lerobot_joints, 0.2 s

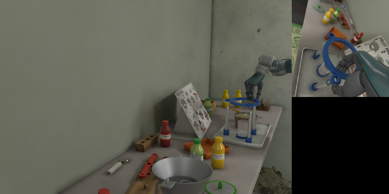R joints 74 27 -75 116 64 -70 27, 447 102 213, -1 -1 -100, 50 86 -1, 33, tips 15 23 124, 24 71 126, 7 72 125, -10 43 56, -22 42 51. Torso joints 732. Base. Camera 218 1755 540, 47 -86 -20, -88 -48 -1
{"j1.pos": 74.1, "j2.pos": 27.2, "j3.pos": -75.0, "j4.pos": 115.6, "j5.pos": 64.3, "j6.pos": -69.9, "j7.pos": 26.8, "grip.pos": 35, "thumb_x.pos": 15.4, "thumb_y.pos": 22.8, "thumb_z.pos": 124.2, "index_x.pos": 24.2, "index_y.pos": 70.9, "index_z.pos": 125.5, "middle_x.pos": 6.7, "middle_y.pos": 71.6, "middle_z.pos": 125.3, "ring_x.pos": -10.4, "ring_y.pos": 42.9, "ring_z.pos": 55.7, "little_x.pos": -22.0, "little_y.pos": 41.7, "little_z.pos": 50.5, "t1.pos": 731.7, "forward.pos": 0.0, "left.pos": 0.0, "turn_left.pos": 0.0}

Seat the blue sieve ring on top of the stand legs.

{"j1.pos": 72.9, "j2.pos": 27.5, "j3.pos": -75.9, "j4.pos": 115.7, "j5.pos": 62.8, "j6.pos": -68.4, "j7.pos": 26.8, "grip.pos": 20, "thumb_x.pos": 16.5, "thumb_y.pos": 38.5, "thumb_z.pos": 120.3, "index_x.pos": 23.4, "index_y.pos": 63.0, "index_z.pos": 124.0, "middle_x.pos": 6.0, "middle_y.pos": 62.9, "middle_z.pos": 122.1, "ring_x.pos": -10.2, "ring_y.pos": 42.4, "ring_z.pos": 56.0, "little_x.pos": -21.6, "little_y.pos": 41.7, "little_z.pos": 50.5, "t1.pos": 731.3, "forward.pos": 0.0, "left.pos": 0.1, "turn_left.pos": 0.0}
